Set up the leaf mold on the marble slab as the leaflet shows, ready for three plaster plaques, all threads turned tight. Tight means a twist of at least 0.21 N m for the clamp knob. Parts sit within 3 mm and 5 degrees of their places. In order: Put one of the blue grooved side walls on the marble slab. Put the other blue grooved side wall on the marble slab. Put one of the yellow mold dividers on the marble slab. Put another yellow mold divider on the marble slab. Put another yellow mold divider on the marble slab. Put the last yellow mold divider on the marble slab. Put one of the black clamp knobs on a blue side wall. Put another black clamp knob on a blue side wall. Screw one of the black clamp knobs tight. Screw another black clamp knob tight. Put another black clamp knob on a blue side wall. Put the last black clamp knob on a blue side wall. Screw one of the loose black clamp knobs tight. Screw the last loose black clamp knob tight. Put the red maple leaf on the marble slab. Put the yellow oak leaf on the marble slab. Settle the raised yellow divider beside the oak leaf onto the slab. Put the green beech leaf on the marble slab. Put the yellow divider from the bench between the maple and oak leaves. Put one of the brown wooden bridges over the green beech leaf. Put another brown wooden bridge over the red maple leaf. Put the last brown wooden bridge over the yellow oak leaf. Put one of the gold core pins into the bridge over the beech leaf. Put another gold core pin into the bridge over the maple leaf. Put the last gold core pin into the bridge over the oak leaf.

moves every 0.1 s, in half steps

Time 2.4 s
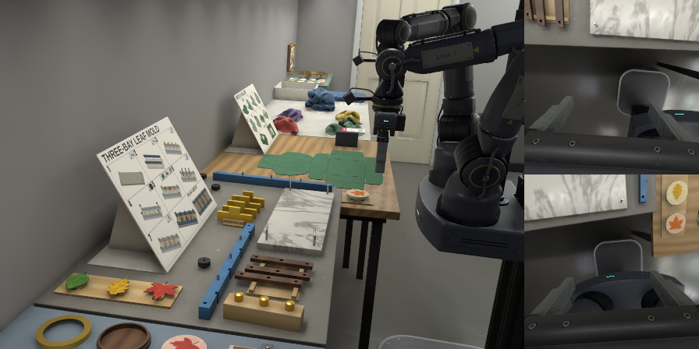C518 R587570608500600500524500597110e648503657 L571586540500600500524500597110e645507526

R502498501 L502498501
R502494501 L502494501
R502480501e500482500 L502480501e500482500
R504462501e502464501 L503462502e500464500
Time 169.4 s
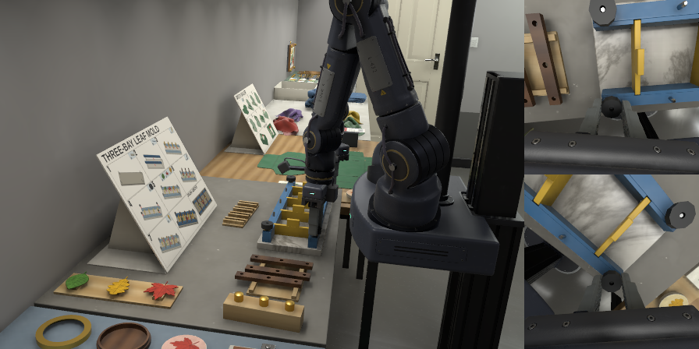C518 R555628628500600500450500586028e576494637 L534628536500600500547500589028e545493520

R503500500500614500500 L501500498500620500500
R503500500500618500500 L501500498500624500500
R503500500500616500500 L501500498500622500500
R503500500500616500500 L501500498500624500500
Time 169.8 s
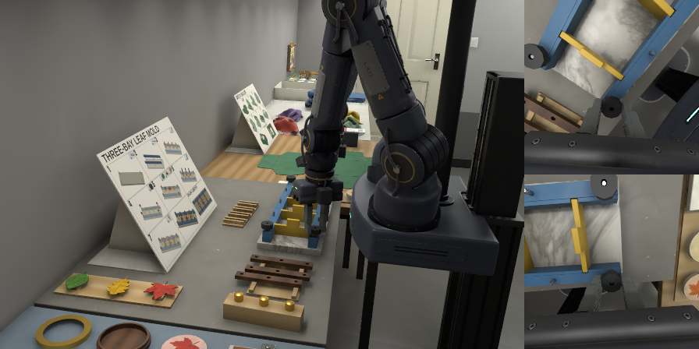C518 R555628628500600500530500595028e574493632 L534628536500600500598500521028e541494513

R503500500500616500500 L501500498500624500500
R503500500500616500500 L501500498499622502500
R503500500502614501500 L501500498499622502500
R503500500502614501500 L501500498500620500500
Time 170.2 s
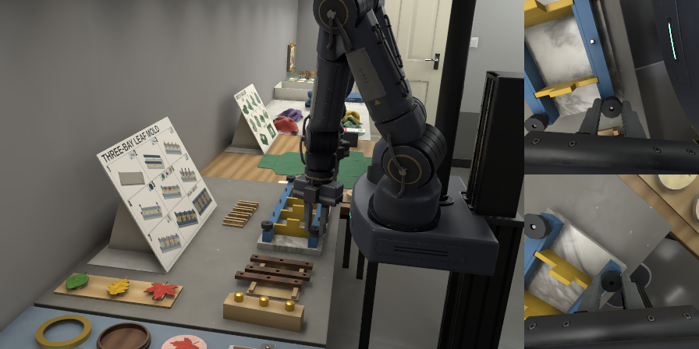C518 R555628628500600500590500543028e571492626 L534628536500600500578500438028e536497506

R503500500500614500500 L501500498500622500500
R503500500500616500500 L501500498500622500500
R503500500500618500500 L501500498499626502500
R503500500500616500500 L501500498500624500500
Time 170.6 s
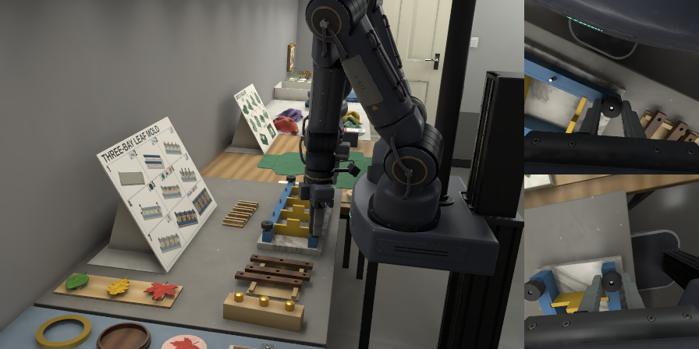C518 R555628628500600500593500463028e568492621 L534628535500600500503500400028e532500500

R503500500500616500500 L501500498500626500500
R503500500502616501500 L501500498500616500510
R503500500500616500500e490502477 L501498498500578500508
R503500500500608500510 L501498498500536500500
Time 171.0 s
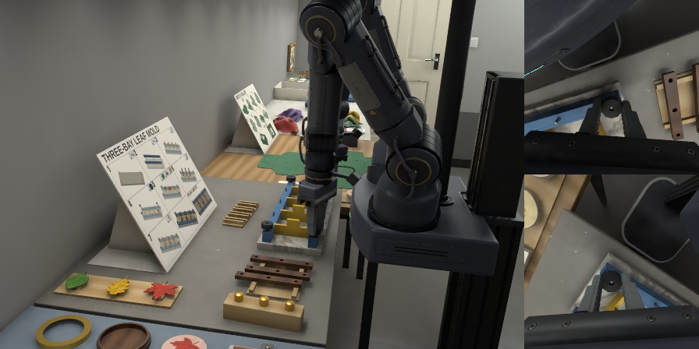C518 R555628628500600500536500407028e566493616 L534628535500600500440500420028e529502495

R503500500500570500508
R503498500500534500500
hold
R503500500500502500500
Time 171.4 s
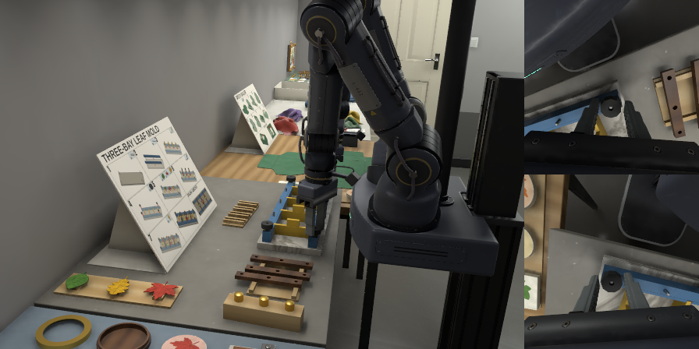C518 R555628628500600500513500401036e565493614 L534628535500600500438500421036e530502495

hold
hold
hold
hold
R501498498500454500500 L503500500500456500500
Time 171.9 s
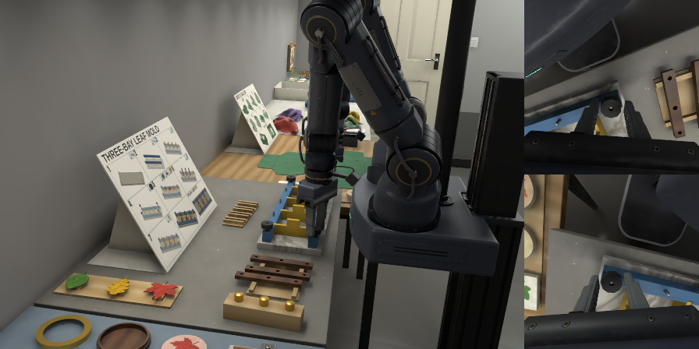C518 R555628628500600500515500401036e565493614 L534628535500600500440500420036e530502495

R501498498500408500500 L503500500500410500500
R502498501500384500500 L502500501500386500500
R502500501500382500500 L502498501500384500500
R502500501500382500500 L500498500499384502500
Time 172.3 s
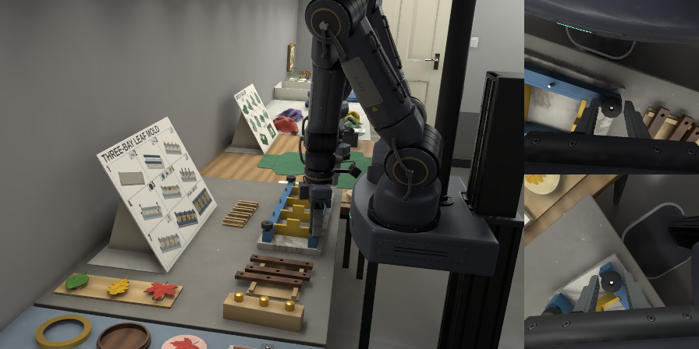C518 R555628628500600500582500442036e567493619 L534628535500600500514500401036e532500499

R501498498500384500500 L501500498499386502500
R501498498500384500500 L501500498500384500500
R503498500500384500500 L503498500502384501500
R503500500500384500500 L503498500500384500500
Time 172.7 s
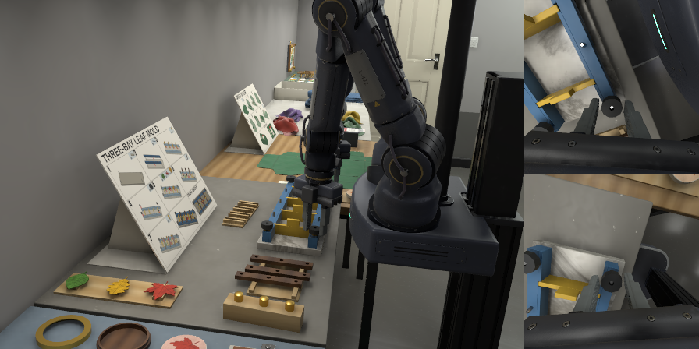C518 R555628628500600500598500521036e570492623 L534628535500600500582501442036e536497504

R503500500500384500500 L503500500500386500500
R501500498500384500500e512502530 L501500498500384500500
R501498498500382500500 L501500498500384500500
R503498500500384500500 L503500500500386500500
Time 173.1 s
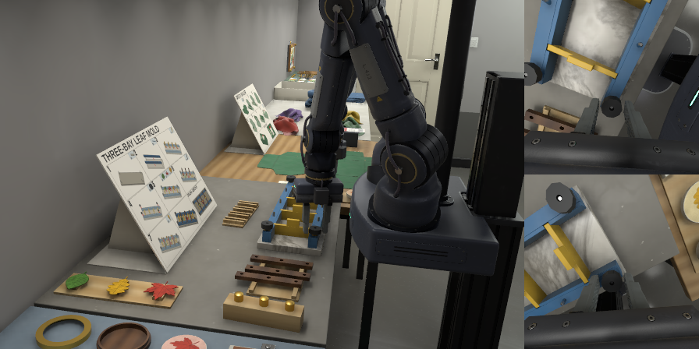C518 R555628628500600500559500580036e572493629 L534628535500600500600500510036e539495510

R503498500500384500500 L503500500500386500500
R501500498500386500500 L501498498500386500500
R500500500500382500500 L501498498500384500500
R500500500500384500500 L501500498500386500500
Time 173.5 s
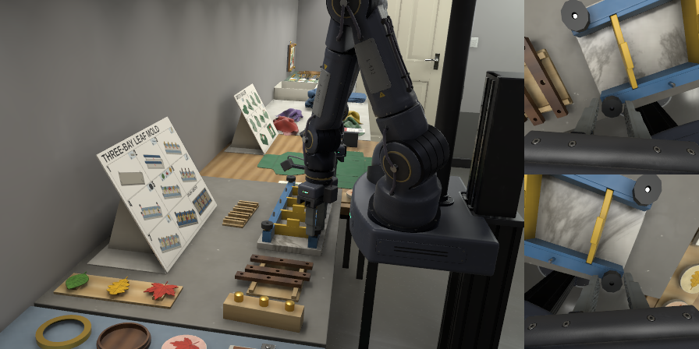C518 R555628628500600500481500598036e575494634 L534628535500600500561500580036e544494517

R503498500502384501500 L503500500500388500500
R503498500502386501500 L501498498500388500500
R501498498500386500500 L501498498502388501500
R501498498500384500500 L501500498502386501500
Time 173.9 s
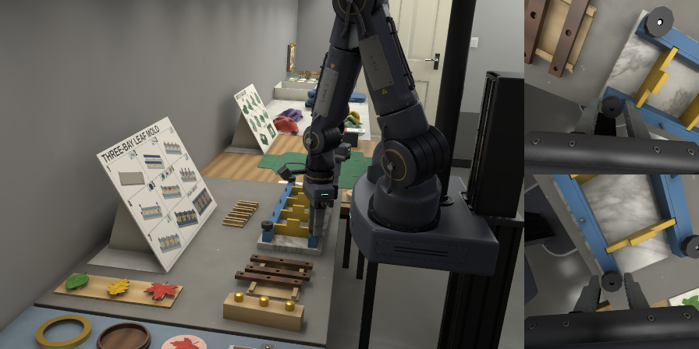C518 R555628628500600500415500553036e578495639 L534628535500600500485500599036e547493523

R501500498500382500500 L503500500500384500500
R503500500500382500500 L503500500500386500500
R501498498500384500500 L503498500500388500500
R501498498500382500500 L501498498500386500500
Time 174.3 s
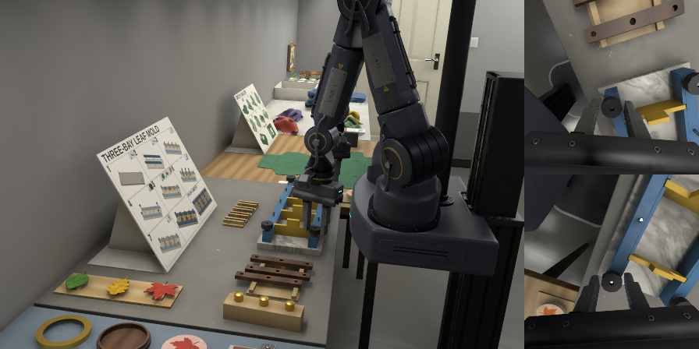C518 R555628628500600500404500473036e580496643 L534628535500600500418500557036e551493529

R501498498500390500464 L501498498500392500464
R501500498500426500500 L501500498502428501500
R501500498502464501500 L501500498502466501500
R504498498
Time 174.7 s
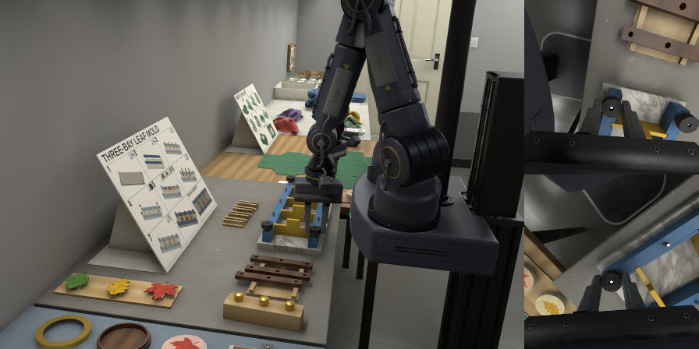C518 R555628628500600500433500426029e580497645 L534628535500600500400500506027e553493532

hold
hold
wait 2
R504498498500546500500 L501500498500546500500
R504498498500592500500 L501500498500590500500
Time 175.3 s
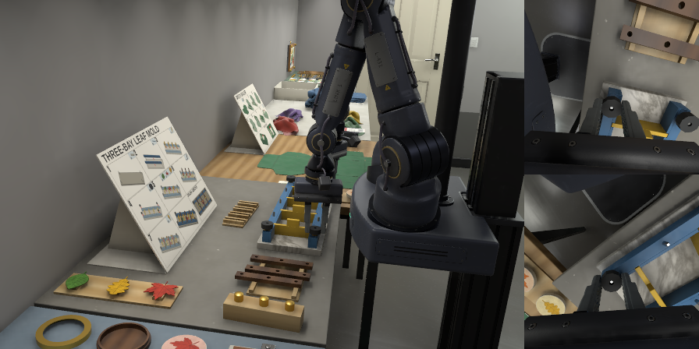C518 R555628628500600500426500433029e580497645 L534628535500600500401500516027e553493531

R504498498500618500500 L501500498500614500500
R504498498500620500500 L501500498500614500500
R502498497500620500500 L501500498500614500500
R502498497499622502500 L501500498500616500500
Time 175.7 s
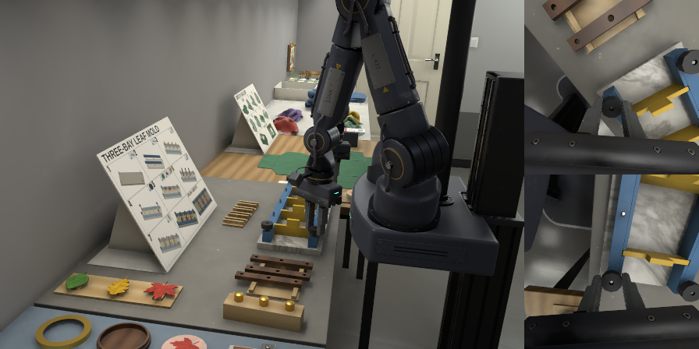C518 R555628628500600501400500508029e578496641 L534628535500600500443500582027e549493526

R502498497499620502500 L501500498500616500500
R502498497500618500500 L501500498500612500500
R501498498500618500500 L501500498499614502500
R501498498500618500500 L501500498499616502500
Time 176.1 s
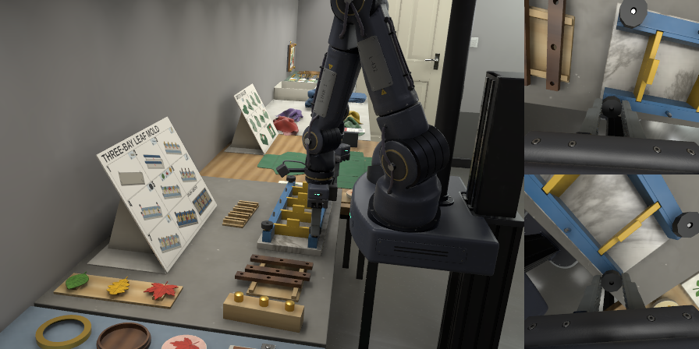C518 R555628628500600500440500580029e577495638 L534628535500600500521500598027e546493521

R501498498500616500500 L501500498499614502500
R501498498500618500500 L501500498500614500500e476506469
R501498498500616500500 L501500498500612500500
R501498498500616500500 L501500498499612502500
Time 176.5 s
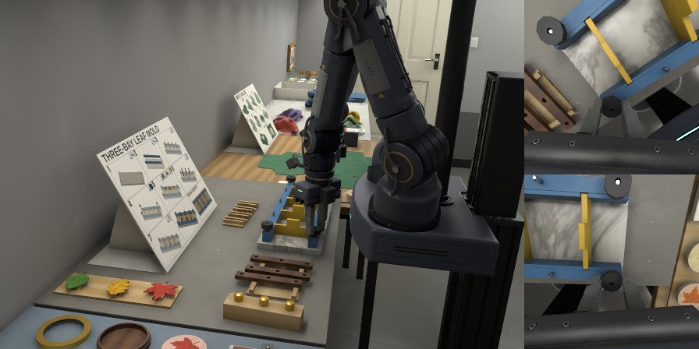C518 R555628628500600500518500598029e574493633 L534628536500600500585500552027e542494515

R500498500502618501500 L501500498499616502500
R500498500502616501500 L501500498500614500500
R500498500502614501500 L501500498500612500500
R502498501500616500500 L501500498500614500500
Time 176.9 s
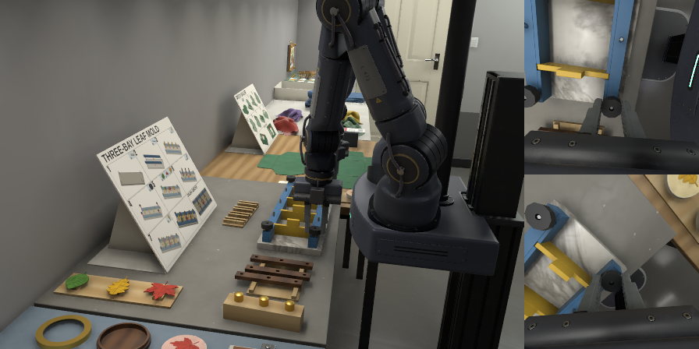C518 R555628628500600500585500553029e571493627 L534628536500600500596500473027e537496508

R502498501500616500500 L501500498500614500500
R502498501502616501500 L501500498500614500500
R502498501502618501500 L501500498500616500500
R502498501502618501500 L501500498500616500500
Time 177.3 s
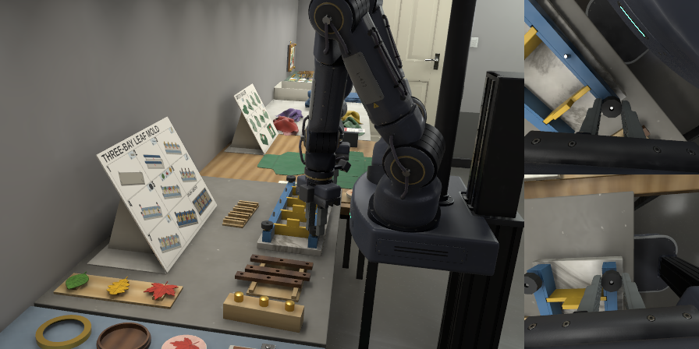C518 R555628628500600500596500473028e568493622 L534628535500600500546500411027e533499502

R503498500502614501500 L501500498500612500500
R504498501502616501500 L501500498500614500500
R504498501500616500500 L501500498500614500500
R504498501500610500510 L501500498500608500510
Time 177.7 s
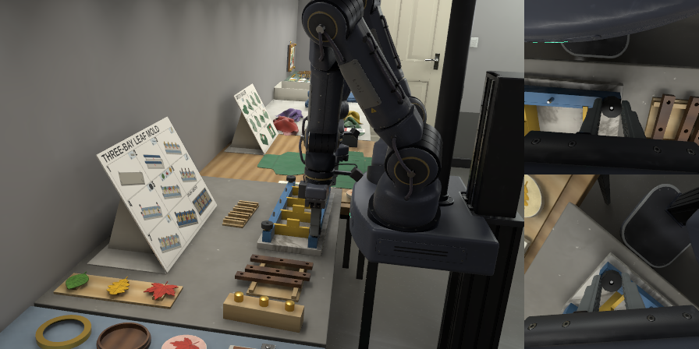C518 R555628628500600500554500416028e566493617 L534628535500600500478500403027e530502497

R504498501500574500507 L501500498500572500509
R504498501501532498500 L501500498500532500500
hold
R501500498500500500500
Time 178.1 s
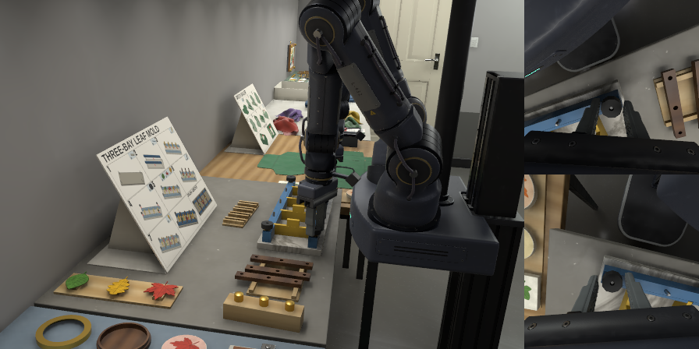C518 R555628628500600500513500401038e564493614 L534628535500600500438500421034e529503495

L503500500500500500500
hold
L503498500
hold
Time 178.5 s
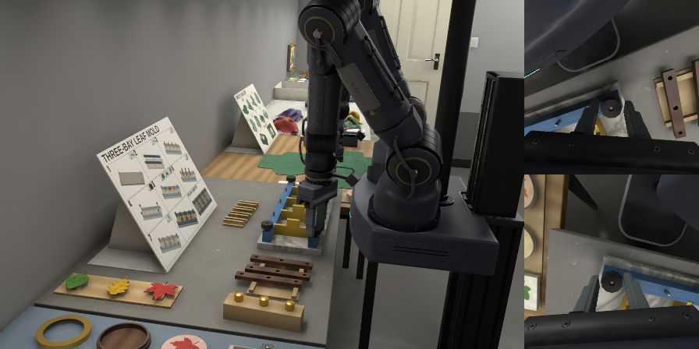C518 R555628628500600500513500401035e564493615 L534628535500600500438500421036e529503495

hold
hold
R501500498500454500500 L503500500500454500500
R501500498500408500500 L503500500500408500500
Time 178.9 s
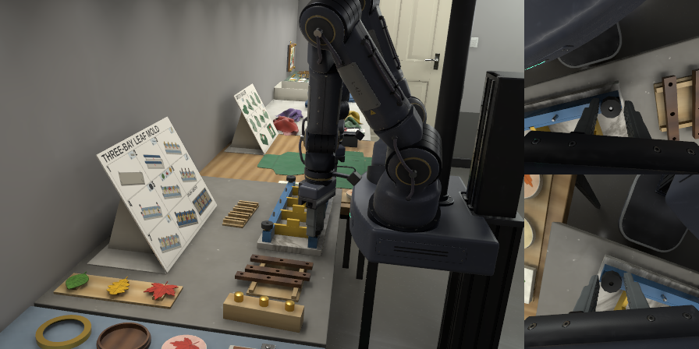C518 R555628628500600500533500406035e565493615 L534628535500600500456500410036e529502495

R503498500500384500500 L502498501502386501500
R502498501500382500500 L502498501500386500500
R503498500500382500500 L503500500500384500500
R500500500500382500500e515500530 L501500498500382500500
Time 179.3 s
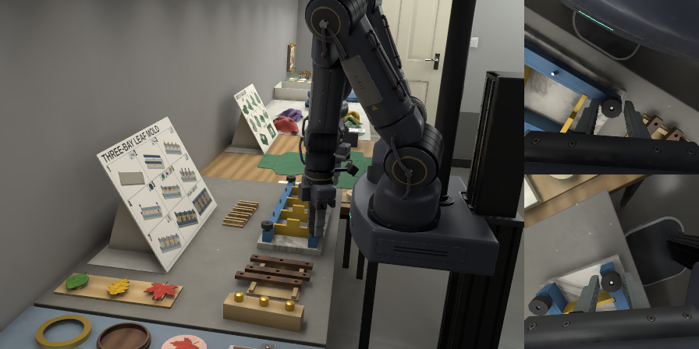C518 R555628628500600500592500461035e567492620 L534628535500600500534500406036e532500500

R503500500500384500500 L501498498500384500500
R501498498500382500500 L503498500500382500500
R503498500500382500500 L503500500500382500500
R501500498500384500500 L501500498500386500500
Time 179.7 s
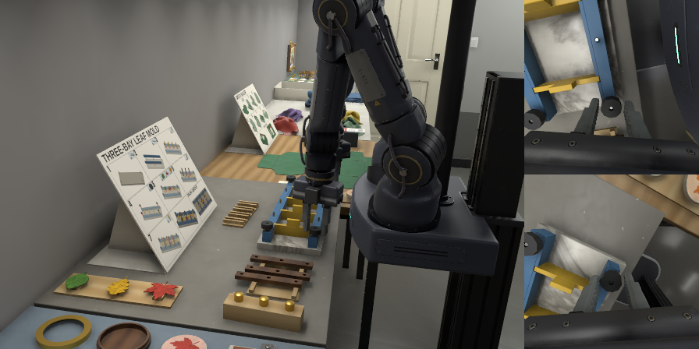C518 R555628628500600500591500542035e570493625 L534628535500600500592500462036e536497505

R502500501500382500500 L501500498500384500500
R501498498500380500500 L501498498500382500500
R501498498500384500500 L503498500500386500500
R503500500500382500500 L503498500500382500500
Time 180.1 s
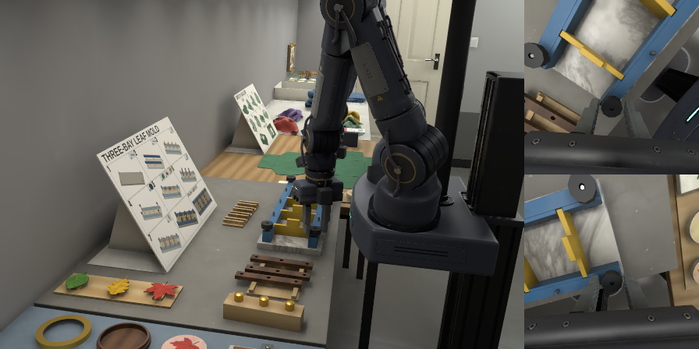C518 R555628628500600500528500596035e573493631 L534628535500600500591500542036e540495512

R503500500500382500500 L501500498500382500500
R501498498500384500500 L500500500500386500500
R501498498500382500500 L501500498500386500500
R500498500500382500500 L503500500500384500500
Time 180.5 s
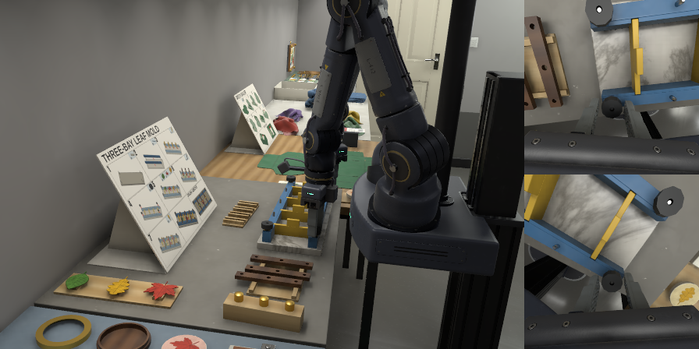C518 R555628628500600500458500591035e576494636 L534628535500600500541500591036e544494518

R503500500502382501500 L503500500500384500500
R503500500502382501500 L501498498500384500500
R501498498500382500500 L501498498500386500500
R501498498500384500500 L501498498500386500500
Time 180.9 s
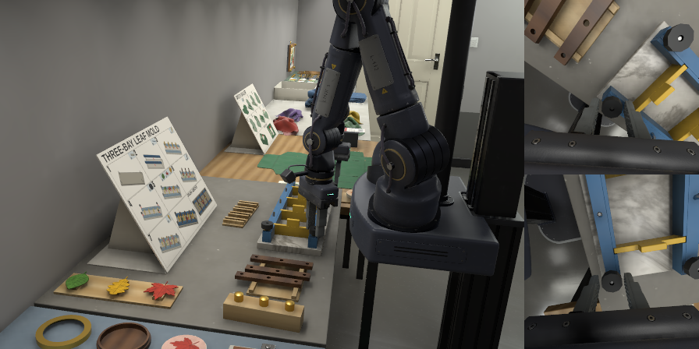C518 R555628628500600500402500519035e578496641 L534628535500600500451500587036e548493524

R501498498500380500500 L503500500502384501500
R501500498500382500500 L503500500502386501500
R501498498500382500500 L501500498500384500500
R503500500500388500465 L501498498500390500464
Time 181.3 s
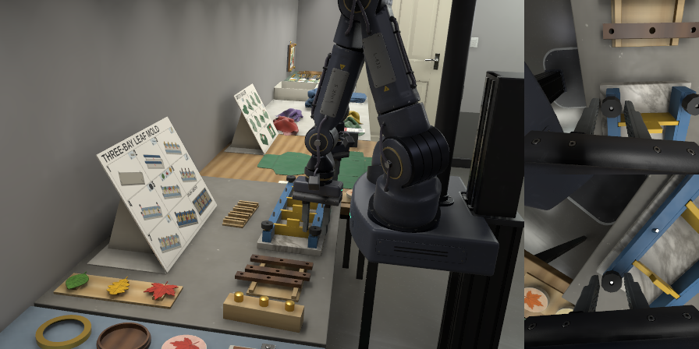C518 R555628628500600500420500441035e580497644 L534628535500600500403500524036e551493530

R503498500500426500500 L501498498500428500500
R501498498500464500500 L501500498500466500500
R501498498502490501500 L501500498
hold
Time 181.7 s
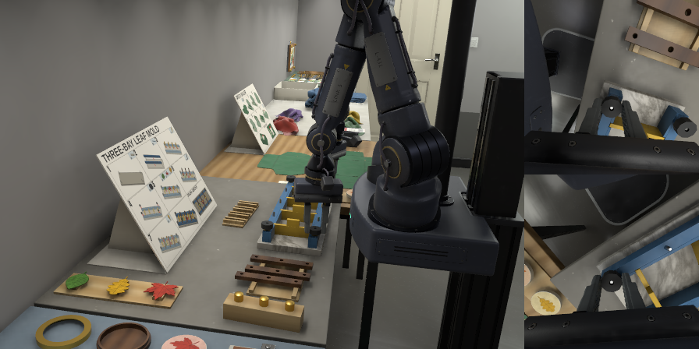C518 R555628628499600500437500422029e580497646 L534628535500600500400500500028e553493532

hold
hold
L501500498500500500500
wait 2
R503500500500548500500 L501500498500546500500
R503500500500596500500 L501500498500594500500
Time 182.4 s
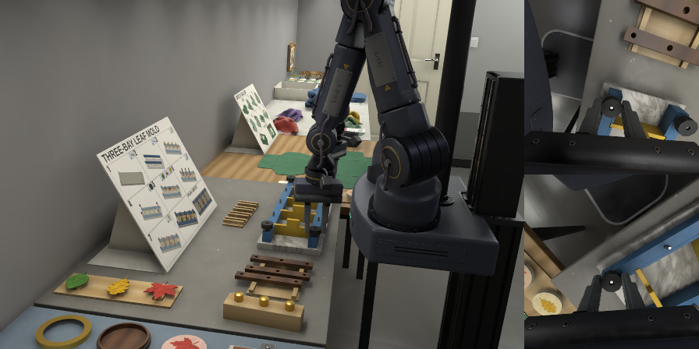C518 R555628628499600500429500429029e580497645 L534628535500600500401500511028e553493532

R503500500500620500500 L501500498500616500500
R503500500500620500500 L501500498500616500500
R503500500500620500500 L501500498500616500500
R501500498500622500500 L501500498500616500500
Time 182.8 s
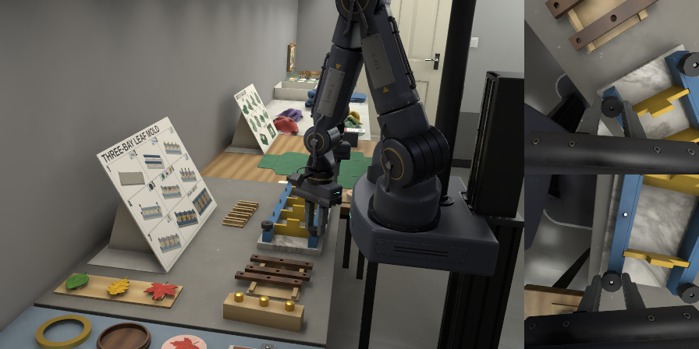C518 R555628628500600500400500496029e579496642 L534628535500600500433500574028e549493526

R501500498500622500500 L501500498500616500500
R501500498499622502500 L501500498500618500500
R501500498499620502500 L501500498500618500500
R501500498500620500500 L501500498500618500500
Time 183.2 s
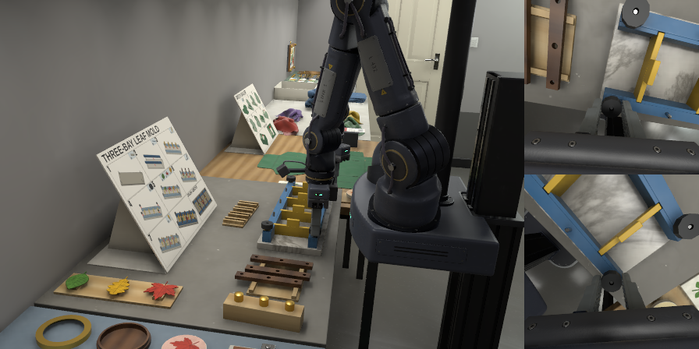C518 R555628628500600500431500572029e577495638 L534628535500600500509500600028e546493521

R501500498500622500500 L501500498500618500500e476506466
R501500498500620500500 L501500498500616500500
R501500498500620500500 L501500498500616500500
R501500498500620500500 L501500498500618500500
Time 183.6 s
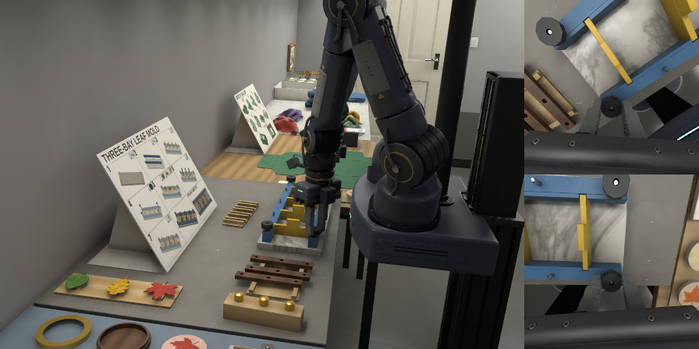C518 R555628628500600500520500598029e574494632 L534628536500600500586500551028e541494514

R503500500500622500500 L501500498500618500500
R503500500500622500500 L501500498500618500500
R503500500500618500500 L501500498499616502500
R503500500502622501500 L501500498499618502500
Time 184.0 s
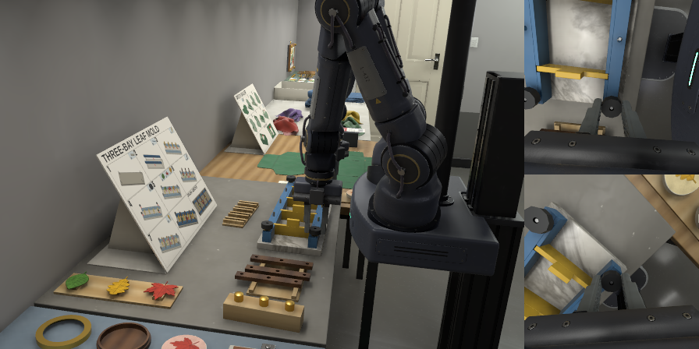C518 R555628628500600500581500558029e571493627 L534628536500600500598500481028e537497507

R503500500502622501500 L501500498500618500500
R503500500500618500500 L501500498500616500500
R503500500500604500500 L501500498500604500500
R503500500500592500500 L501500498500592500500
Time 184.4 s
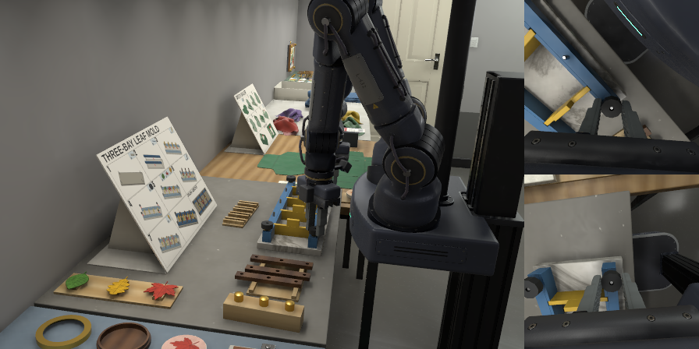C518 R555628628500600500598500478029e568493622 L534628535500600500553500415028e533499501

R503500500502588501500 L501500498500588500500
R503500500502580501500 L501500498500582500500
R503500500500552500500 L501500498500554500500
R501498498500480500500 L503500500500478500500
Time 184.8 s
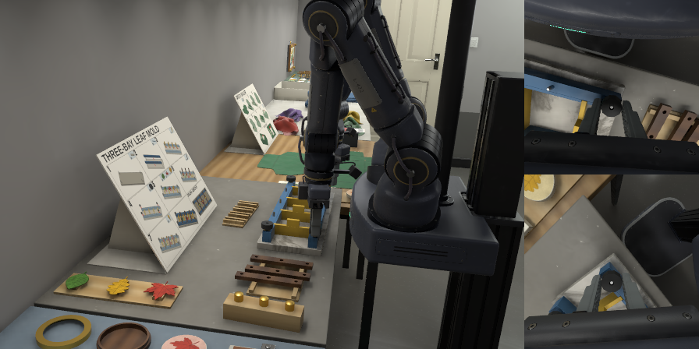C518 R555628628500600500568500427029e566493619 L534628535500600500496500400029e531501498

R501498498500462500500
hold
hold
hold
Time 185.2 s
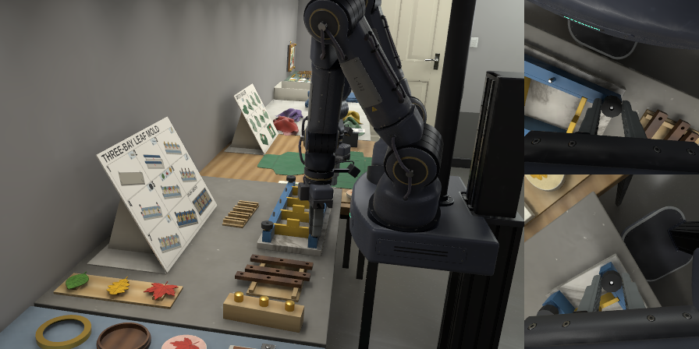C518 R555628628500600500579500438029e567493619 L534628535500600500513500401029e531500499

R501498498500546500500
R501498498500588500500
R503498500500572500500
R503500500500530503500
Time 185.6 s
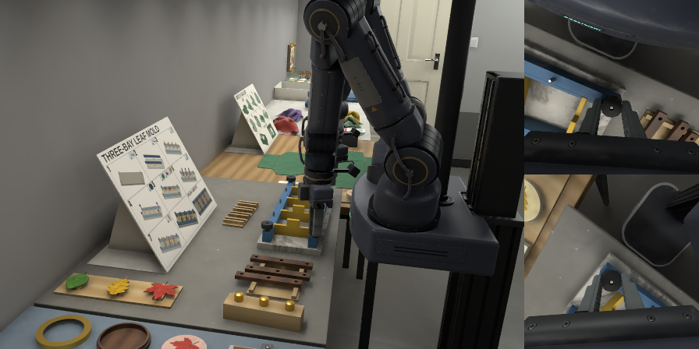C518 R555628628500600500549500413027e565493616 L534628535500600500513500401029e531500499

hold
R503500500500502500500
hold
hold
R503500500500520500500
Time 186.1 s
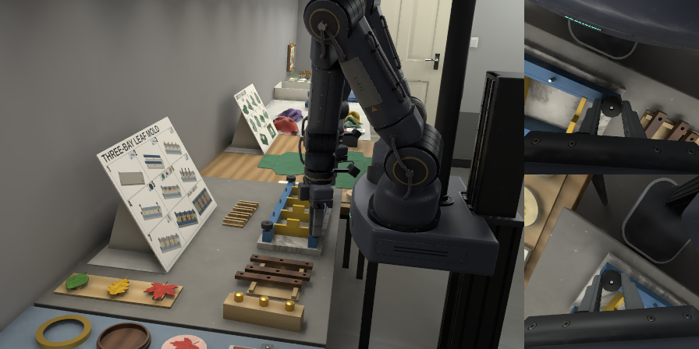C518 R555628628500600500546500411027e566493617 L534628535500600500513500401029e531500499

R503500500500536500500
R503500500500532500500
hold
hold
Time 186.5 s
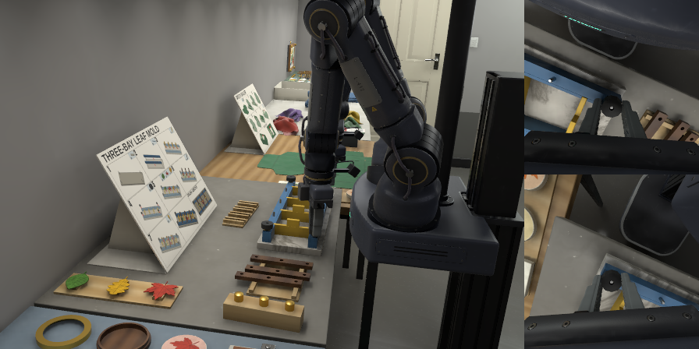C518 R555628628500600500531500405027e565493616 L534628535500600500513500401029e531500499

R503500500500504500510 L501498498500500500510
R503500500500504500509 L501498498500500500509
hold
hold
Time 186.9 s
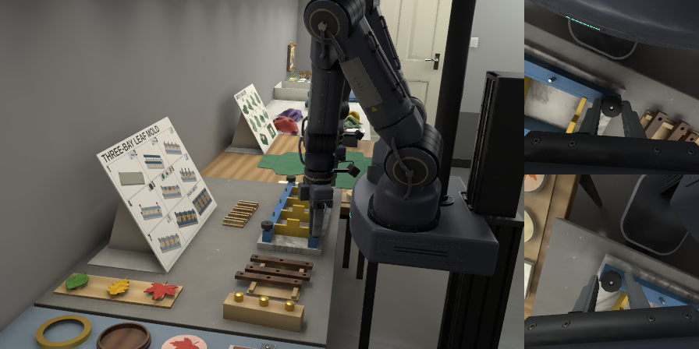C518 R555628628500600500530500404036e565493616 L534628535500600500513500401029e531500499

hold
hold
L503500500
hold
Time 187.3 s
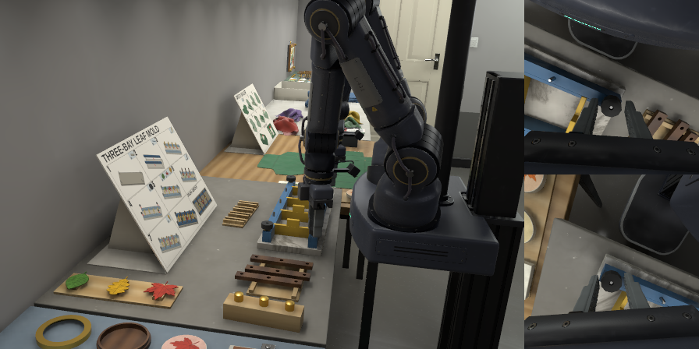C518 R555628628500600500529500404036e565493616 L534628535500600500513500401039e531500499

hold
hold
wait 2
L502500501500500500462
hold
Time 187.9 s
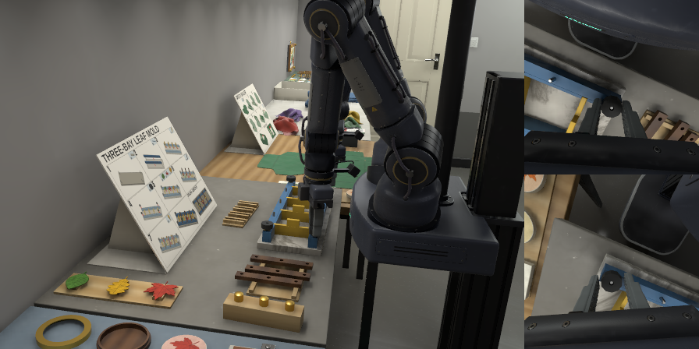C518 R555628628500600500529500404036e565493616 L534628535500600500513500401029e531500499

L501498498
hold
L501498498500508500500
L501498498500522500500
L501498498500534500500
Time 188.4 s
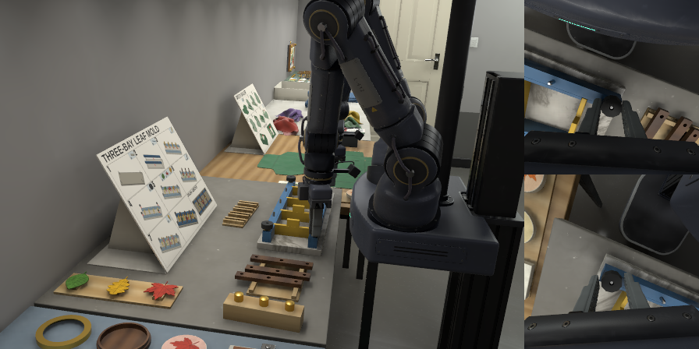C518 R555628628500600500529500404036e565493616 L534628535501600500505500400029e531501498

L503498500500540500500
L503500500500532500500
hold
hold
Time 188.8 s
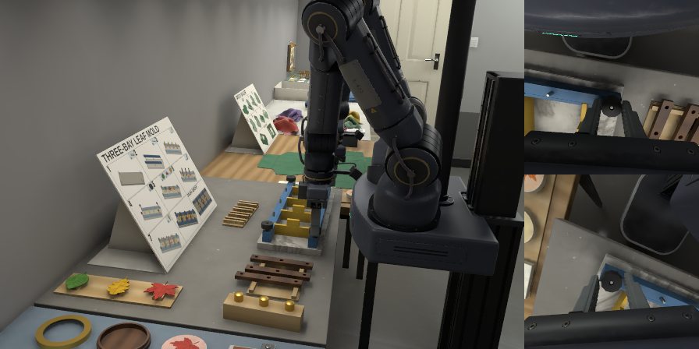C518 R555628628500600500529500404036e565493616 L534628535501600500488500401029e530501497

hold
L501500498502524501500
L501500498502542501500
L504500498500534500500
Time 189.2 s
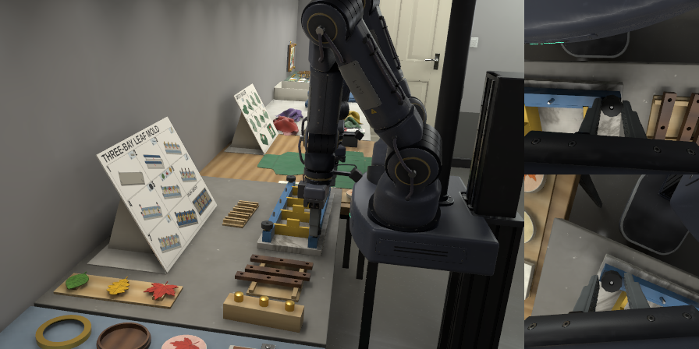C518 R555628628500600500529500404036e565493616 L534628536500600501471501404028e530502496

hold
L502500497500504500500
hold
hold
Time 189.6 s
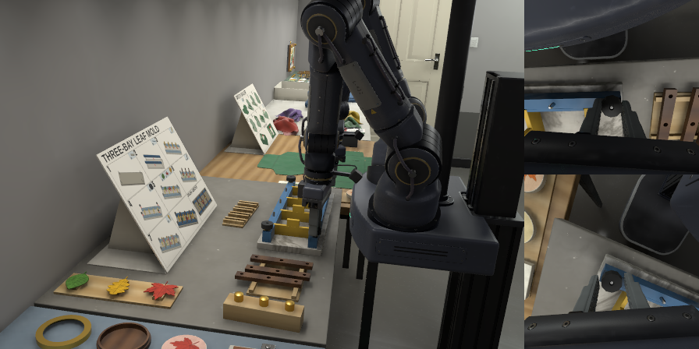C518 R555628628500600500529500404036e565493616 L534628536500600501467501406027e530502496

L501500498500520500500
L501500498500540500500
L501500498499534502500
hold
